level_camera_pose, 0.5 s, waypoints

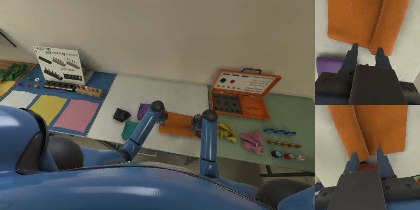R 246 781 310, -13 98 14, 17 -11 98, 40. L 39 782 353, 17 98 7, -17 10 -98, 40. Base. Head 10 58. Camera 1658, 0 85 53, 100 0 0
R562695328487598514517489598040 L510696338517598507483510402040 B500500500 E500500

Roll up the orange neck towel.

R563696337493599507518494598040 L516697347510599504482505402040 E501500
